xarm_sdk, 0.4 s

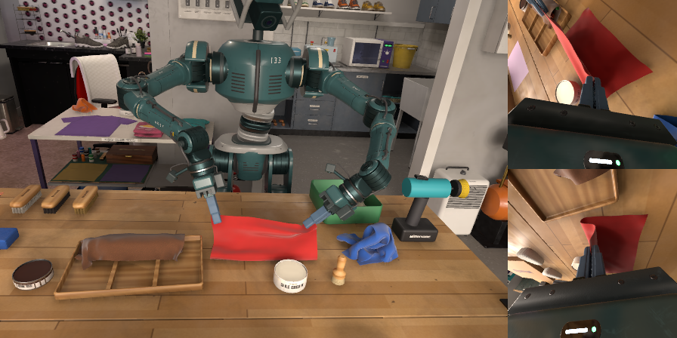R 594 -105 103, 27 30 -91, -96 1 -28, 2. L 588 138 91, 0 -70 -71, -56 59 -58, 2. Base. Camera 1352 -60 604, -90 5 -43, 3 100 6
right.set_servo_cartesian([593.8, -104.8, 103.0, -163.0, 17.0, -85.2])
right.set_gripper_position(15)
left.set_servo_cartesian([588.0, 138.1, 91.0, -140.8, -22.9, -154.5])
left.set_gripper_position(15)
base.move(0.0, 0.0, 0.0)

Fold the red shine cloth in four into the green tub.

right.set_servo_cartesian([569.8, -102.3, 87.5, -157.5, 16.0, -83.7])
right.set_gripper_position(25)
left.set_servo_cartesian([563.2, 141.1, 78.2, -142.3, -14.5, -162.4])
left.set_gripper_position(0)
base.move(0.0, -0.2, 0.0)
